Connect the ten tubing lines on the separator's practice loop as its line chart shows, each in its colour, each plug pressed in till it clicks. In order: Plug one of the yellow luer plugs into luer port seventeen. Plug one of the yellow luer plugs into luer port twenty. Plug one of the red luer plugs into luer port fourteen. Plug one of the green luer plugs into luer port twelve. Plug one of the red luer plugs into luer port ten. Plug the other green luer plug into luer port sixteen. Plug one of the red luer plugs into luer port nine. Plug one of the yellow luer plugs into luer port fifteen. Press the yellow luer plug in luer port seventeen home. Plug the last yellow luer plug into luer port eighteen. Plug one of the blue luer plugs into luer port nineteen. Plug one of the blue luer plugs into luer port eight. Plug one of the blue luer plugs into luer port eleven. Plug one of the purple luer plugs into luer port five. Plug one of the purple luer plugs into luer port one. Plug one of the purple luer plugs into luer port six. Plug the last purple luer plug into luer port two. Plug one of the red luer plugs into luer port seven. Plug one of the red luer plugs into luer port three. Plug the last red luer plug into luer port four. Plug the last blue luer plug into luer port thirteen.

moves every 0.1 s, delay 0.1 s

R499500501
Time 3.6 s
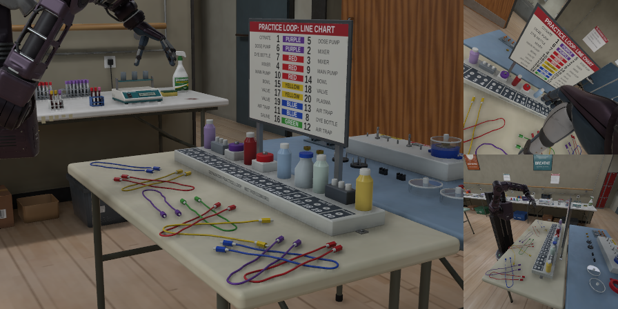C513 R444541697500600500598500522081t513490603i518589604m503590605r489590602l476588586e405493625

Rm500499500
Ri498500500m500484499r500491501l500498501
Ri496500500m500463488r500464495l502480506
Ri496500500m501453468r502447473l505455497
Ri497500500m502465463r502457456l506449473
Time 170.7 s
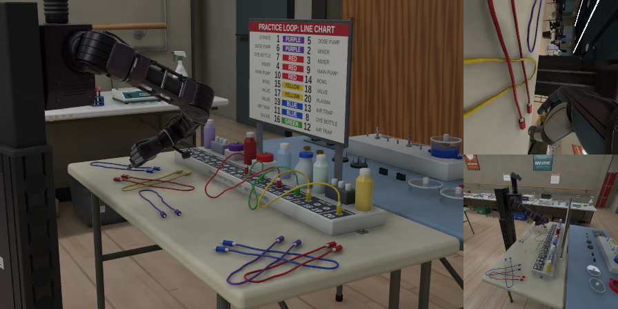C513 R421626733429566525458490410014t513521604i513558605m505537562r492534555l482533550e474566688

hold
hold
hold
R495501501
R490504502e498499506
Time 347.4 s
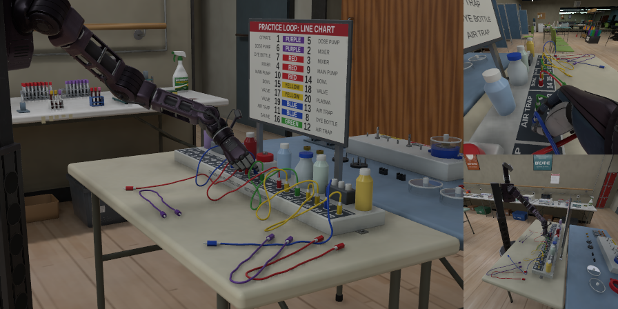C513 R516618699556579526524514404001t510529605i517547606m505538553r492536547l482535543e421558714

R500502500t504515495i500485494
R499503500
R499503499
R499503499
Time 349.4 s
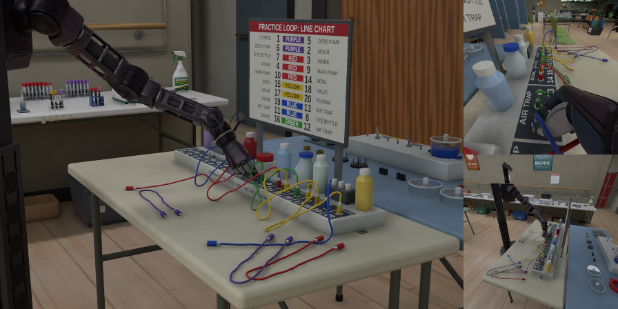C513 R516622699553580530524520405001t508527605i515544606m505538553r492536547l482535543e425556711

hold
R498503502t507528488i503477487
R497500502t506515495i501491495m500499504r500500502l501499503
R497500502t505499499i499507499m500499507r500499503l501497504
R497499501t504493500i498513500m500500506r500499505l500499503
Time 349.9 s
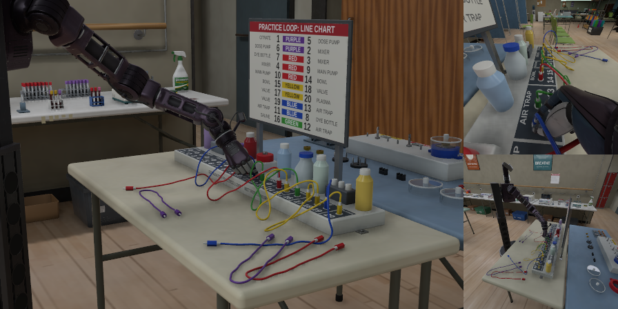C513 R516622699552580530524520405001t508528605i515545606m505537554r492536548l482535544e425556712

R496496499t504492500i498513500m500500505r500499503l500500502
R495490497t503493500i498510500m500500502l500500501e497494510
R489480494t501498500i499503500m500500502r500500502l500500501
R483469490499500500500i500499500m500500501l500500501
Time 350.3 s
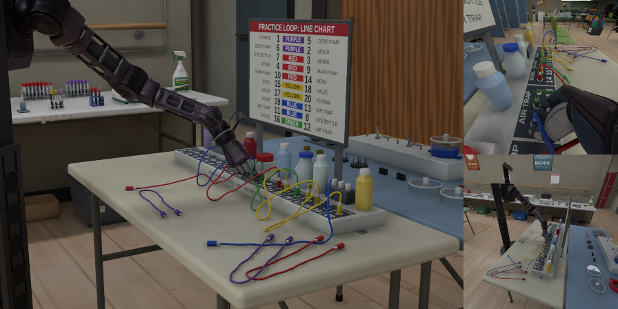C513 R515621699552580530524520405014t513521604i513559605m505537561r492534552l482533547e424556714

R477461486497499500500l500500501
R476457483495496501500r500500502l500500501
R477457482492493501500l500500501
R480463483490490501500
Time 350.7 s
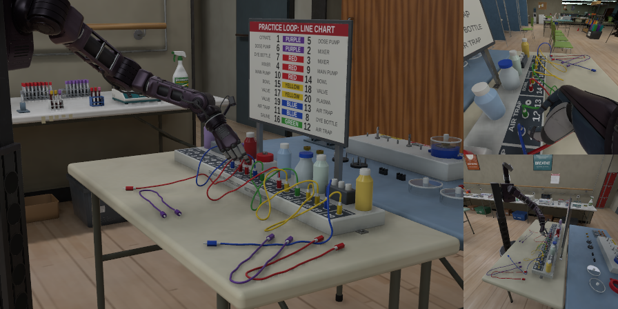C513 R507607694551581529526518405014t513521605i513558605m506537562r492535554l482533548e416551726

R486474488492492501500r500499501l501500501
R492485493494495501500
hold
R498498499499499500500
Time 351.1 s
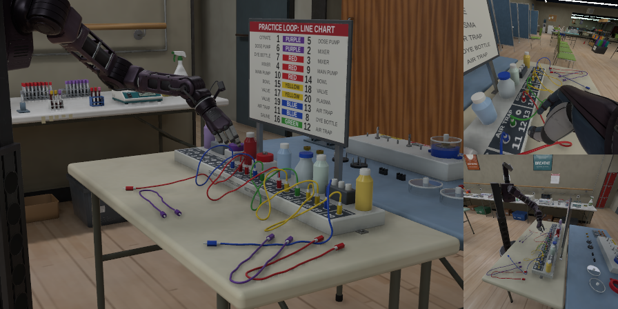C513 R502596689547585525535508407014t513521605i513558605m506537562r492534556l482533550e411551729

hold
hold
hold
B502503498
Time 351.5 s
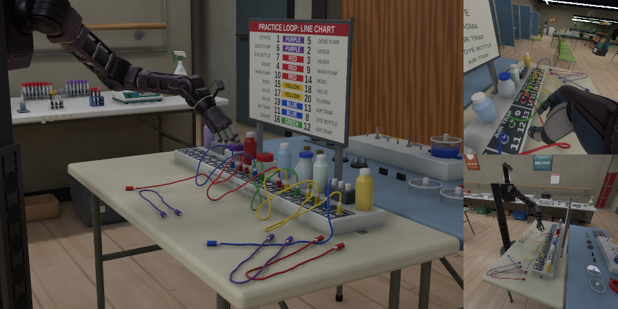C513 R501596688547585525536507407014t513521605i513558605m506537562r492534556l482533550e411552729

B508510492
B516520483
B525530475
B532539468
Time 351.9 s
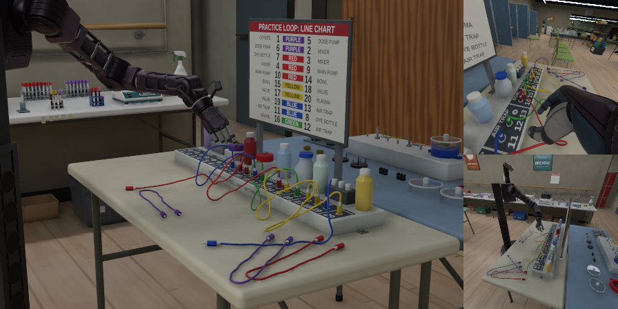C513 R498596688547585523533508406014t513521605i513558605m506537562r492534556l482533550e409552731

B538545463
R500500501 B542549459
B542549459
B541549459
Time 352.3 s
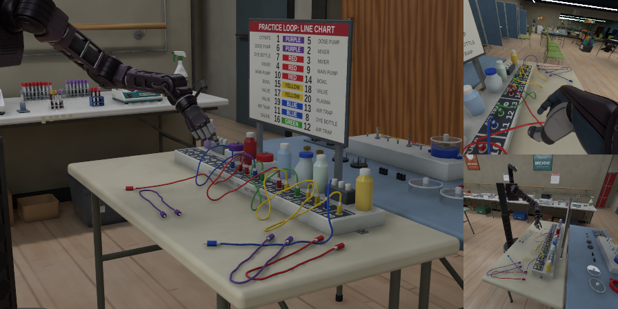C513 R485596691550585518523507403014t513521605i513558605m506537562r492534556l482533550e402552743

B537544463
B533539467
B525531475
B517521483
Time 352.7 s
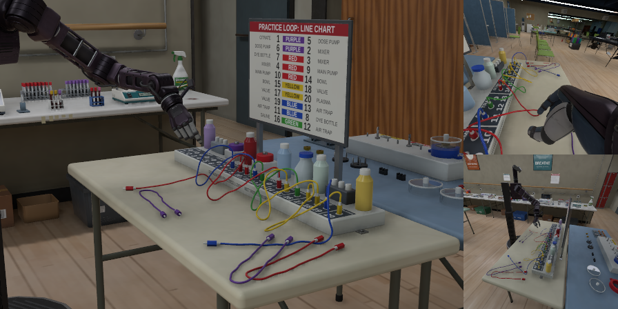C513 R474596695551585513513507401014t513521605i513558605m506537562r492534556l482533550e397552755

B508510491
hold
hold
hold
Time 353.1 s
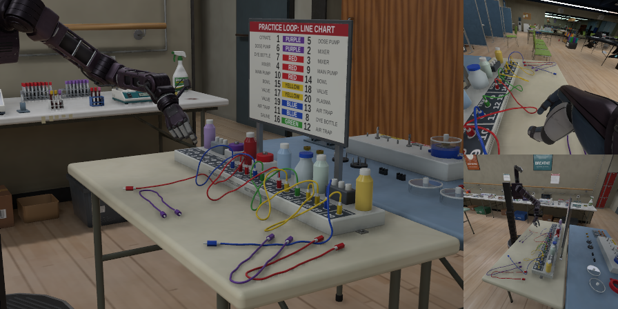C513 R472596696551585511510507401014t513521605i513558605m506537562r492534556l482533550e395552758

hold
hold
hold
hold
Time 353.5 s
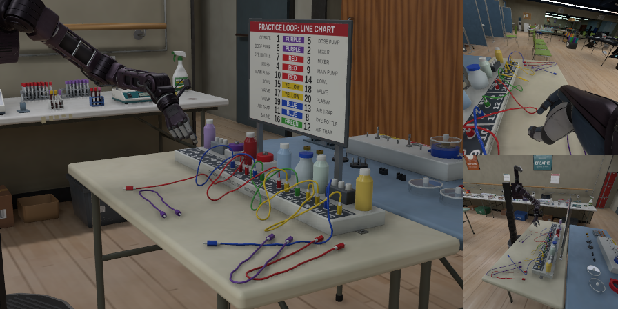C513 R472596696551585511510507401014t513521605i513558605m506537562r492534556l482533550e395552759

R498499494
R496498489499499500500
R493496481493493503500
R492494477487486506500
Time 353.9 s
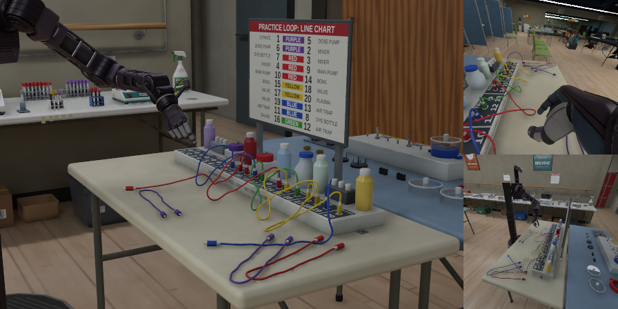C513 R471595693551585511511506401014t513521605i513558605m506537562r492534556l482533550e396552757

R492494476482481508500
R493495478480479509500
R493497480479478509500
R494499482479478509500
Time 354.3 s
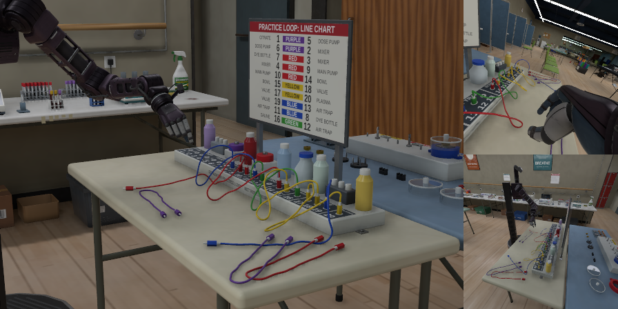C513 R468594683539592501537485408014t513521605i513558605m506537562r492534556l482533550e392561750

R494502482479478509500
R494504482479478509500
R493506482479478509500
R493508482479478509500
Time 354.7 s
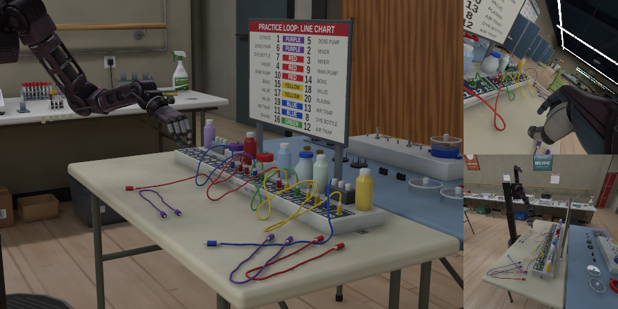C513 R466595675529594484565468431014t513521605i513558605m506537562r492534556l482533550e384572737

R493510482479478509500
R493512482479478509500
R493514483479478509500
R493516483479478509500
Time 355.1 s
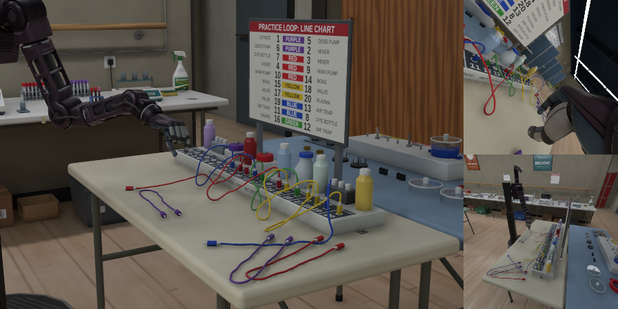C513 R463599667525590464586462465014t513521605i513558605m506537562r492534556l482533550e373580721

R493518483480479509500
R493522483480478509500
R493526483479478509500
R493528484480478509500
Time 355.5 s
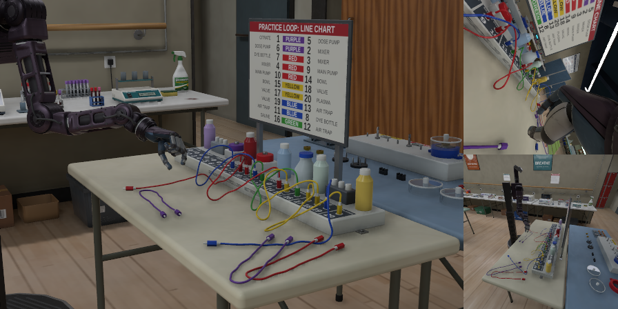C513 R461607660527581447595469502014t513521605i513558605m506537562r492534556l482533550e363581702

R494531484480479509500
R495534485481480509500
R497533487485484507500
R499528491491490504500
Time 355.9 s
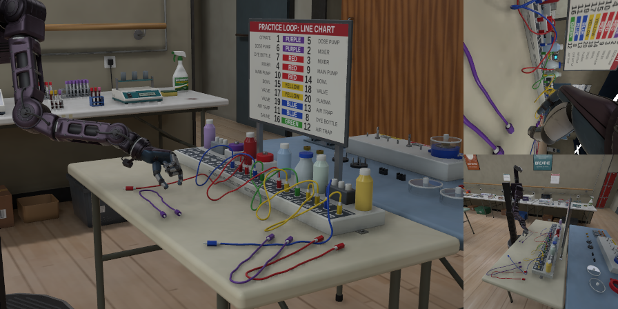C513 R459619653535568436593486535014t513521605i513558605m506537562r492534556l482533550e359577685

R500518496496495502500
R500510499
hold
hold
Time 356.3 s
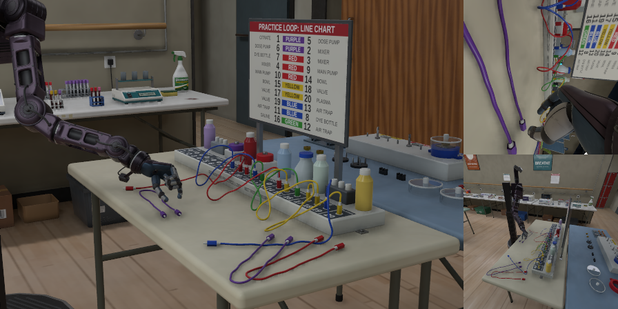C513 R459626651537565434590491542014t513521605i513558605m506537562r492534556l482533550e361575681

R500499501
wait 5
R500500502
hold
hold
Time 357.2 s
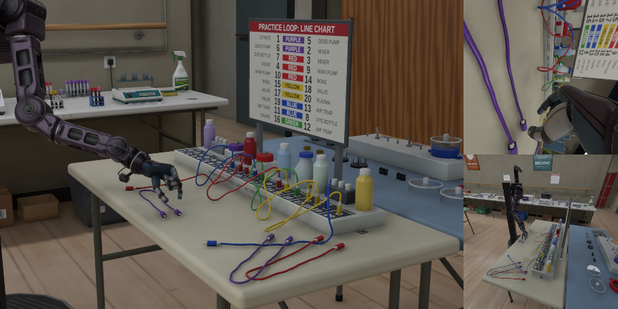C513 R459626651537566434590491542014t513521605i513558605m506537562r492534556l482533550e361575682

R500499501
hold
R500499500
R502500497
R504502493
R507505488500501499500
R508509485
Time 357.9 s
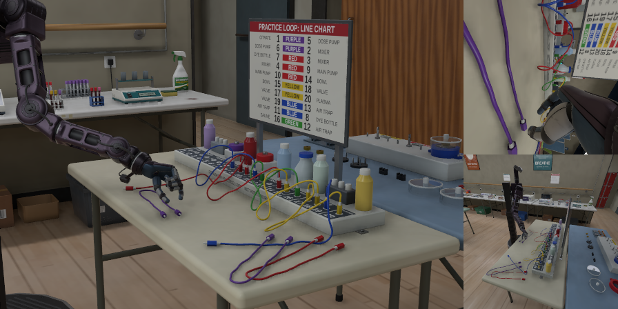C513 R460627649537566434590491542014t513521605i513558605m506537562r492534556l482533550e363574681

R507513489
R503517495
R500514500499500500500
R500508501
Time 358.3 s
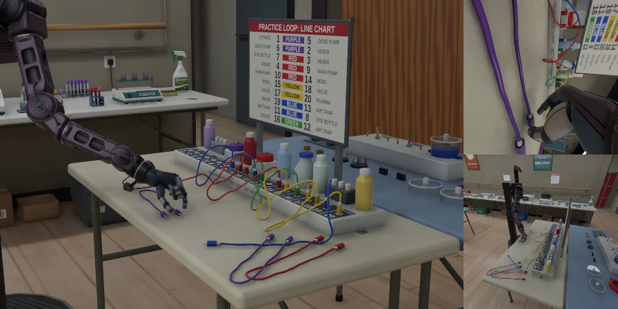C513 R463632645537565434591490541014t513521605i513558605m506537562r492534556l482533550e370572681

hold
hold
hold
Rt502505500i500496500
hold
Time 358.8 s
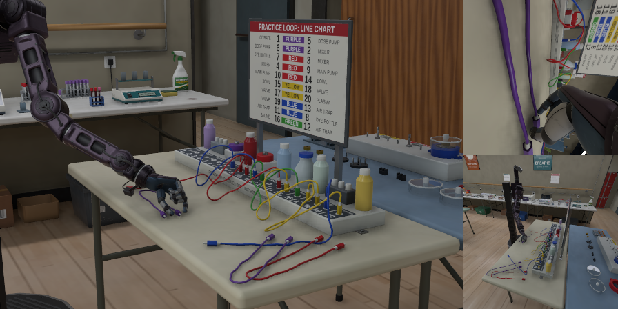C513 R463634645537565433591490541014t511521604i513558605m506537562r492534556l482533550e372572682

Rt502505500i500496500
Rt502505500i500495500
hold
Rt502505500i500495500
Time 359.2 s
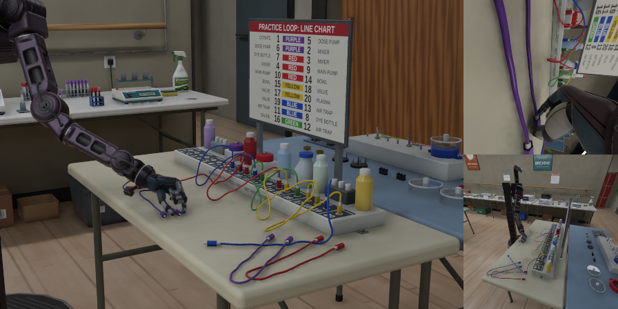C513 R463634645537565433591490541007t510525604i513553605m506537562r492534556l482533550e372572682

Rt503505500i501495500
Rt503505500i501495500
Rt503505498i501495498r500500499
Rt504512496i502488495m500500498r500500498l500500499
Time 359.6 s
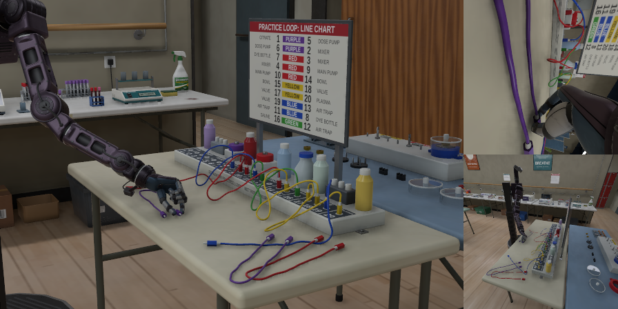C513 R463634645537565433591490541003t510528605i513549606m506537562r492534556l482533550e372572682

Rt504519492i503482491m500500497r500500497l500500498
Ri503482492
Rt503519493i502482492m500500497r500500497l501500498
Rt504518493l501500498
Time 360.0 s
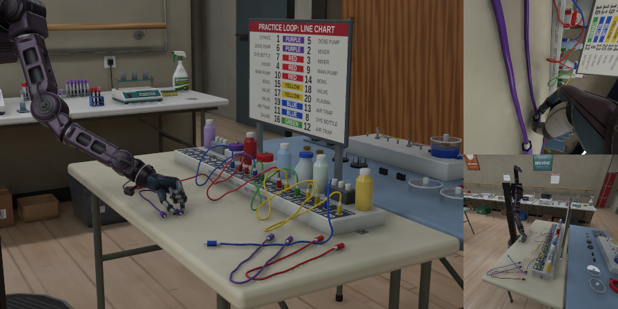C513 R463634645538565433591490541000t511530604i516548605m506537559r492533553l482533548e372572682

Rm500500497r500500498
Rt506518493r500500498l500500498
hold
Rm500500498r500500498l500500498
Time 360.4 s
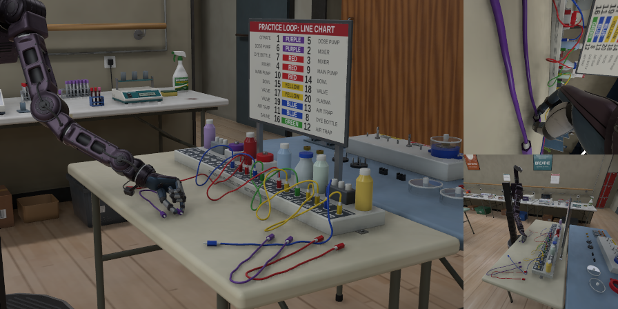C513 R463633645538564433591490541000t510530604i516548605m506537556r492533551l483533546e372572682

R498498502
R497491502
R493476503502501500500t507518493m500501498r500501499l500501499
R488462504504502500500t507512496i499487494
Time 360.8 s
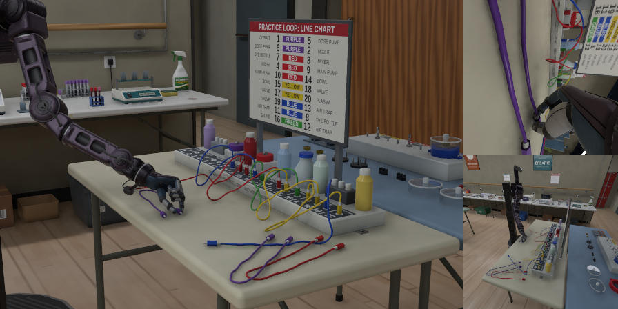C513 R463633645537565434591490541000t510530604i517548605m506537554r492533549l482533544e371572682

R480453506510505500500t507507498i498492497
R475452509516507500500t506510497i499490496r499501499l500501499
R473454514521508499500t504512496i501488495
R475458520524509499500t501515495i502486495
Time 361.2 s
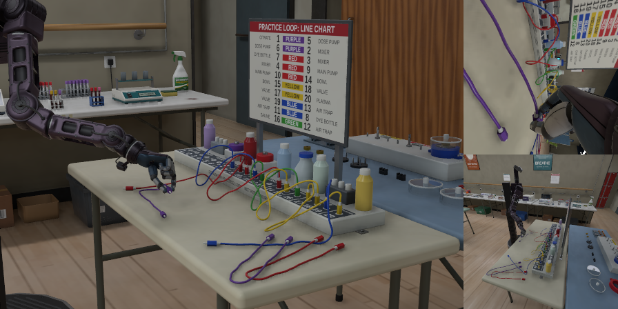C513 R456616647533573440593485534002t515529604i514548605m506538553r492534548l482534543e356571674

R480464529527511499500t500517494i502485494r500501499
R487471537527511500500t500518493i502483493
R496479545527511500500t501519493i502481492e502515524
R502485550526510500500r500501500
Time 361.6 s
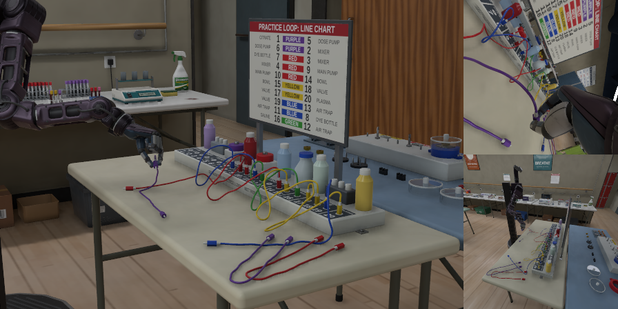C513 R447603658527589464596476514001t514530604i514548605m506538553r492535547l482535543e347571674

R507490554525510500500t502518493
R510492556523510500500t502512496i499486494
R513494556522509499500t504507498i497491496
R515496556521508499500t505507498
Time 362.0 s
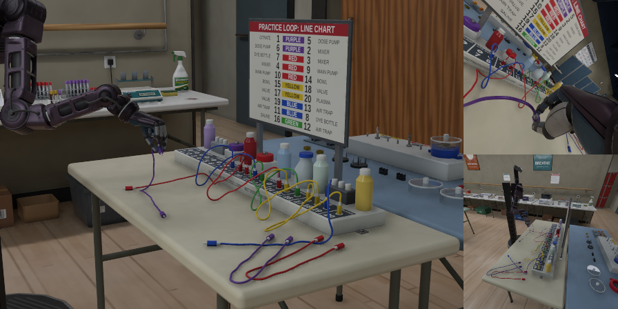C513 R449598679524597493597475492000t510530604i517548606m506538553r492536547l482535542e351578687

R517497556520508500500t505509497
R519497555518507500500i501492497
R520497555517507500500t502510497i501493498
R521498555516507500500t501510497
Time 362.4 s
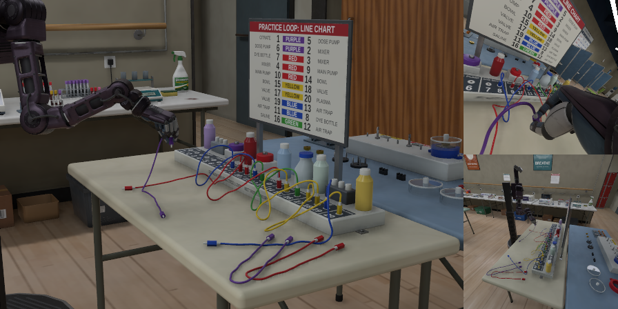C513 R456597701525595517595479475002t513528604i513548605m506538553r492536547l482535542e359582704

R523498554515506500500
R524499554514506499500
R524500553514506499500
R524503553514506499500i501490496
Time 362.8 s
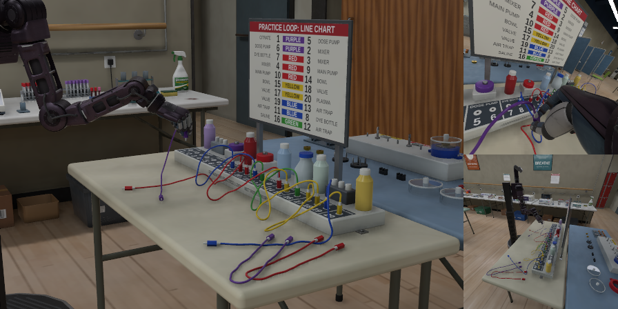C513 R465596723528590534592486463002t513529604i513549606m506538553r492536547l482535542e367581721

R525509551514505500500t501511496i502488495
R525517549515506500500t501514496i502486495
R523528540514506499500t502516494i503485494
R519537530512505499500t502518493i503484493
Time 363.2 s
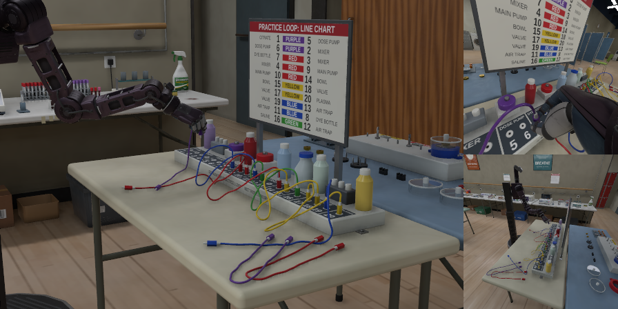C513 R475599744531582549589494454002t512529604i513548605m506538553r492536547l482535542e374577736

R513539516507503499500t503519493i503482492
R507533505
R503522499
R500512498500500500500i500481491
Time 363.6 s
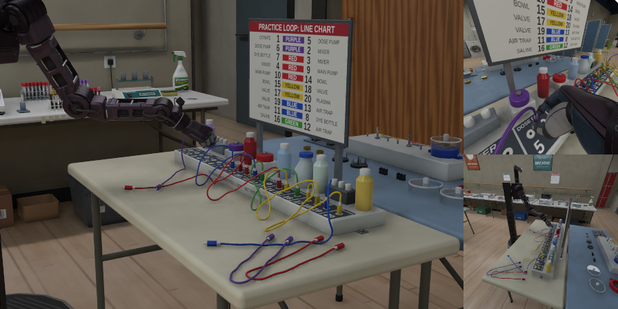C513 R482613753534576556587499450000t510530604i517548605m506538553r492536547l482535542e379574738

Rt506511496i498487494
Rt507506499i498492497
Rt508507498
R499500500t506509497i501493497
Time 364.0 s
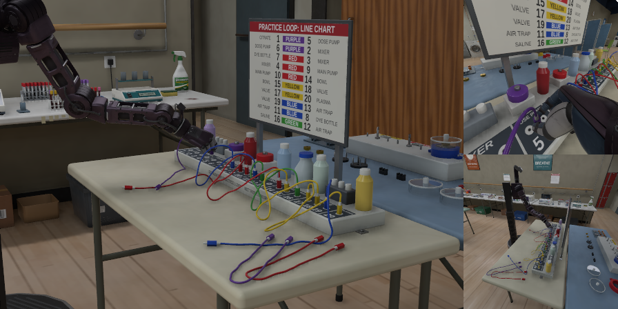C513 R482616753534576556587499450002t510529604i514548605m506538553r492536547l482535542e380574737

Rt502510497
hold
hold
hold
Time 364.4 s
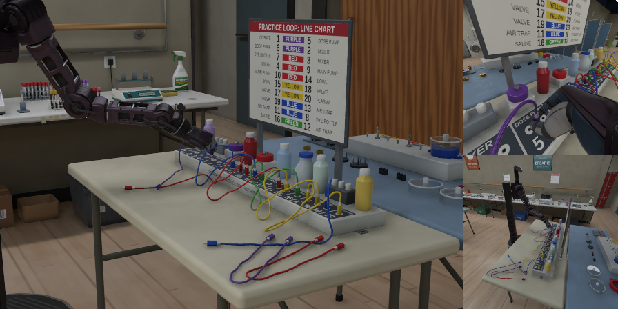C513 R482617753534576556587499450002t513529604i513549605m506538553r492536547l482535542e380574737

R499499500
hold
R499499499t500509498i501491498
hold
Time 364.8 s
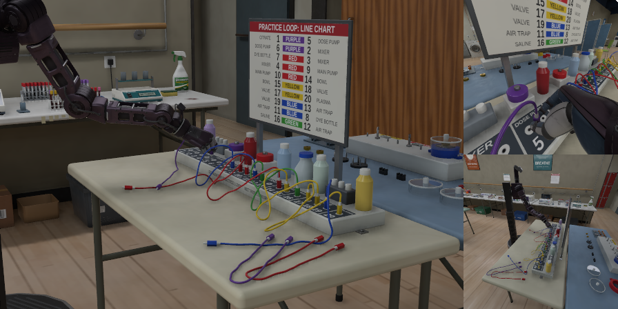C513 R482617753534576556587499450002t513529604i513549605m506538553r492536547l482535542e380574737

hold
hold
hold
hold
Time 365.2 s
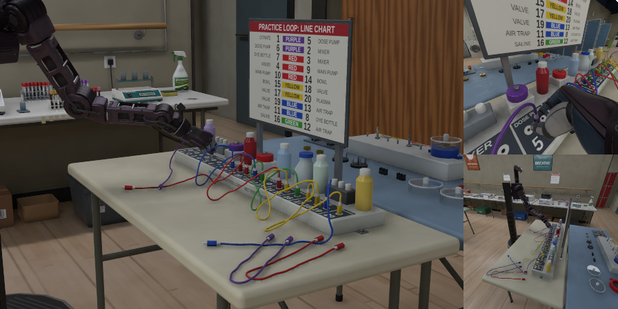C513 R482616752534576556587499450002t511529605i513549606m506538553r492536547l482535542e380574737

hold
hold
hold
hold
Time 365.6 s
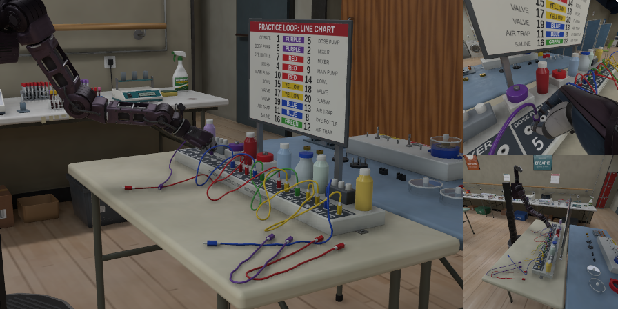C513 R482616752534576556587499450002t511529605i513549606m506538553r492536547l482535542e380574737

R499500503t501512496i502487495
R501501505t501513495
R502503509501501500500t502515495i503485494
R503504510
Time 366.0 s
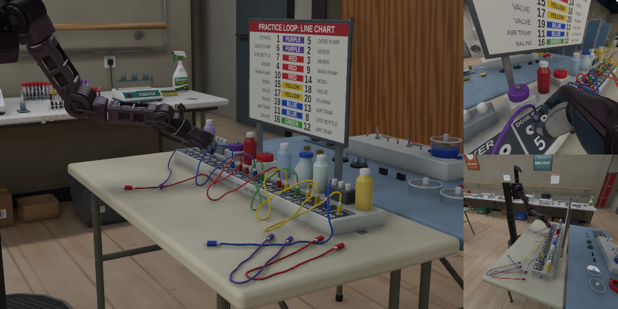C513 R482617754534576556586499450001t510529604i513548606m506538553r492536547l482535542e380574737

R502505508501500500500
R501505505
hold
hold
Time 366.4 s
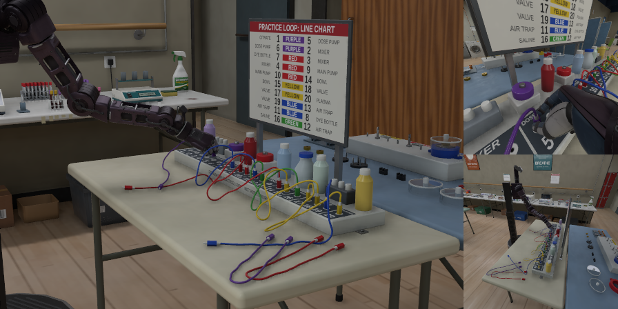C513 R483619757534575557586500450001t509530604i515548606m506538553r492536547l482535542e382572739

hold
R500499500503500507500
R501499499505500514500t505514495
R502500499504500512500t506516495i501484494
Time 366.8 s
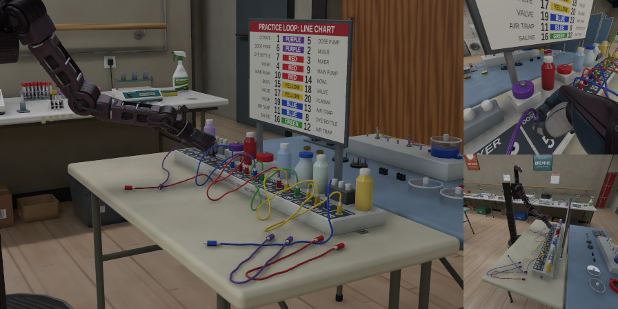C513 R483619757529575559586506450001t509530604i515548606m506538553r492536547l482535542e383572739

R500502500t506514495i501485494
R499503500
R498502500
R498503500t505515495i501486494
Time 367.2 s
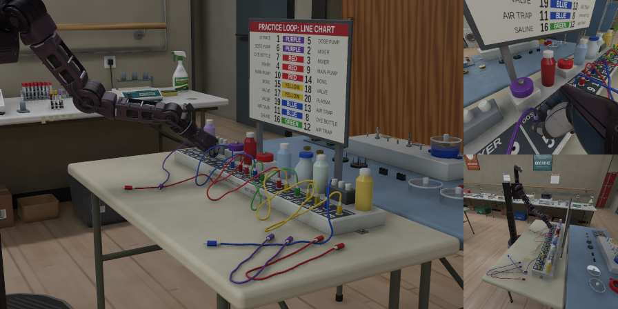C513 R484620756524576561585514450001t510529604i515548606m506538553r492536547l482535542e387570738

R499505500
R498506500t505517495i502485494
R497506501t505520493i503482492
R498506502t504523491i503479491
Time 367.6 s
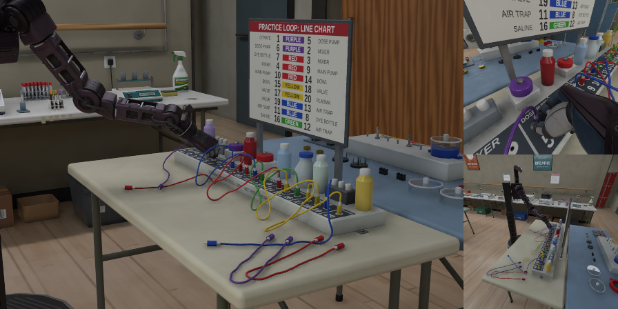C513 R484621756524576561585513450001t512529605i515548606m506538553r492536547l482535542e387570738

R500506502t503525489i502476488
R501506501t504527487i502474486
R499507499t505530485i505472484
R497507499i505472484
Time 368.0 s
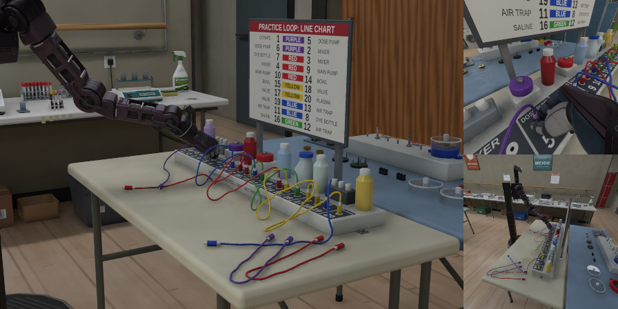C513 R484622756524576561585513450001t513529605i514547606m506538553r492536547l482535542e388569738

R496507500
R496508502t503530485
R496508503
R497509503
hold
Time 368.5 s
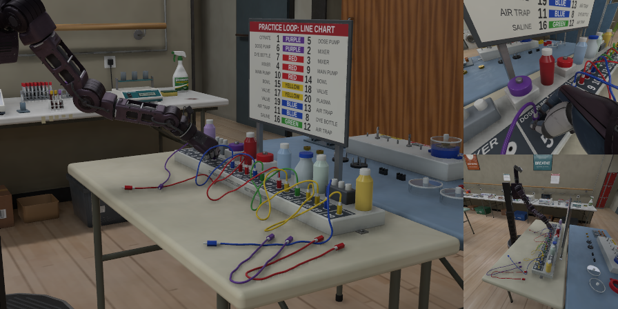C513 R484622756525575561585513450000t514530605i514547606m506538553r492536547l482535542e388570737

hold
Rt501529486
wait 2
R497506503499500501500t501530485i506471483
R497504503499500500500
R496503503497500497500
